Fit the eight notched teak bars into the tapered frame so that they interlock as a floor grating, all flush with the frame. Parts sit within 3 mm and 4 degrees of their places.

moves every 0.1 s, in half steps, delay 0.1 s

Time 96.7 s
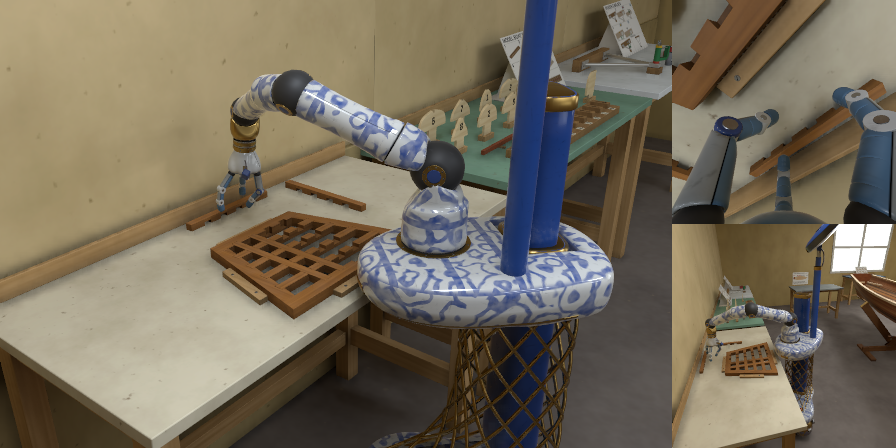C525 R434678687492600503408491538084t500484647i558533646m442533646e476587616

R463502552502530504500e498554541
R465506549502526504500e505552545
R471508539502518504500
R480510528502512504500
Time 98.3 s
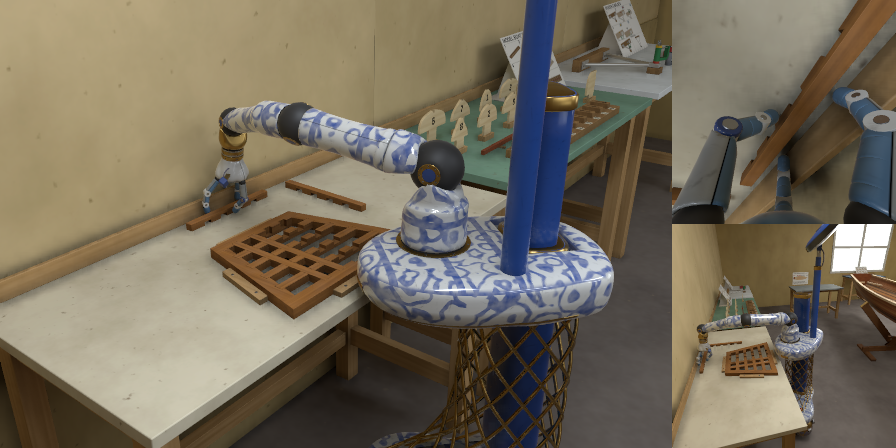C525 R425689702490599507421488560084t500484647i558533646m442533646e477609633

hold
Rt500499501
hold
Rt500502501i495497500m505497500
Rt500519494
Rt500520494
Rt500521491
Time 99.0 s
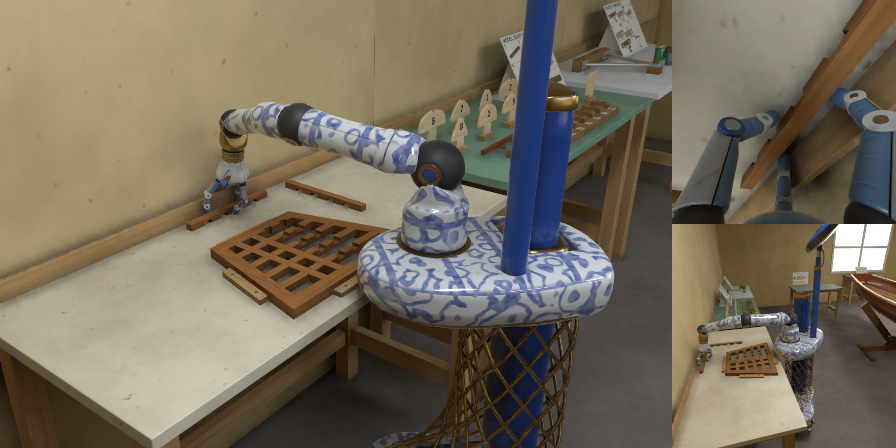C525 R425690702490599507421488560076t500489646i555532646m445531646e477609633

Rt500517492
Rt500514491i498495501m502495501
Rt500509493i497490502m503491502
Rt500505494i496485502m504486502
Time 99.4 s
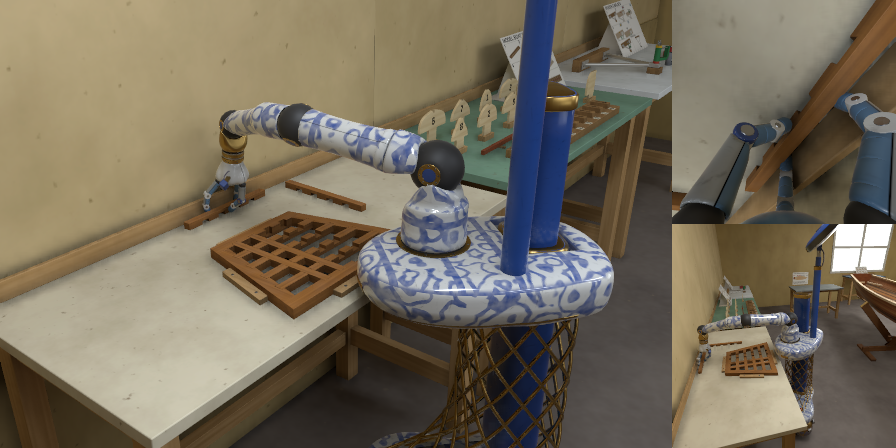C525 R425690702490599507421488560073t500503643i554536646m446536646e477610633

Ri495481502m505481502
Ri494480501m506479501
hold
hold
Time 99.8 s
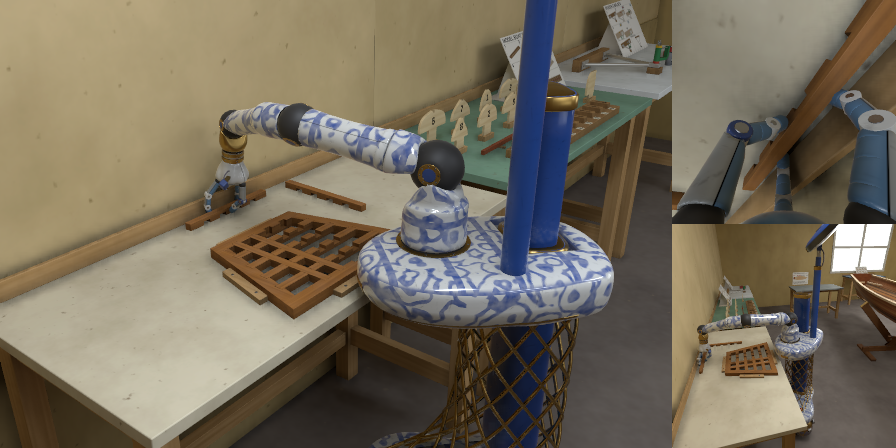C525 R425690702490599507421488560068t500496644i554529648m446529648e477609633

R500492500
R500482500
R500472500
R504464498
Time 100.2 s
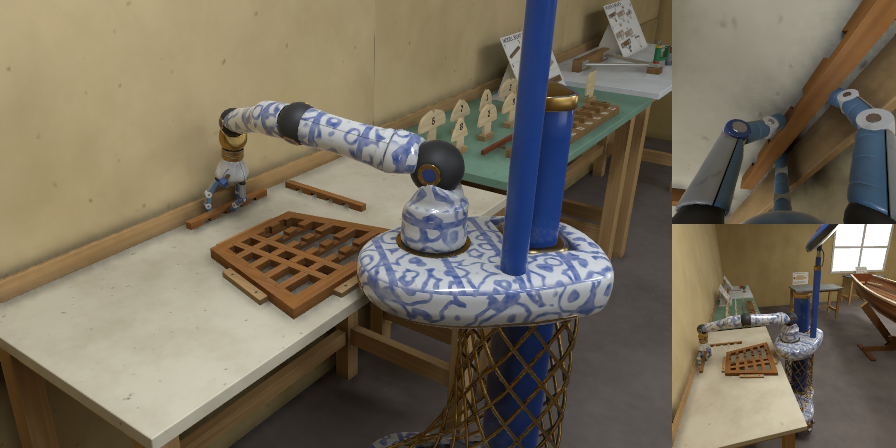C525 R425688702490599507421488560068t500494645i554526648m446526648e477608632

R516460486500494500500i499508498m501509498
R530464471502486501500i499512496m501513496
R540476459502476501500i499514494m501515494e492434441
R549490451502470501500t500507495i498507496
